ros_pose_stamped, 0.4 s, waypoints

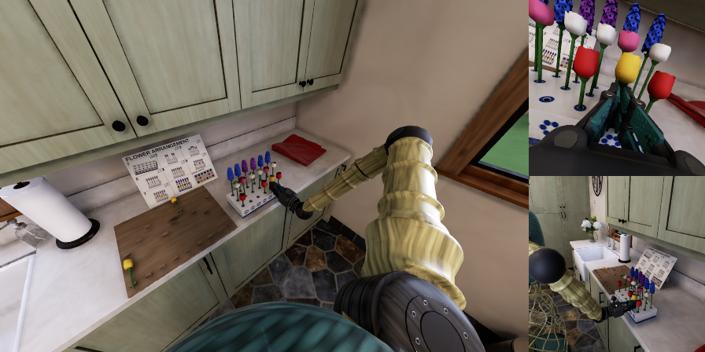R 718 -474 88, 99 13 0, 13 -99 0, 5. Base. Camera 122 -46 770, 65 -41 -64, -53 -85 0
pose: {position: {x: 0.7177, y: -0.4741, z: 0.0884}, orientation: {x: -0.705, y: -0.048, z: -0.706, w: 0.047}}
gripper: {position: 0.0046}
base: {forward: 0.0000, left: 0.0000, turn_left: 0.000}

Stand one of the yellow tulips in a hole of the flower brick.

pose: {position: {x: 0.7179, y: -0.4749, z: 0.0888}, orientation: {x: -0.705, y: -0.048, z: -0.706, w: 0.046}}
gripper: {position: 0.0320}
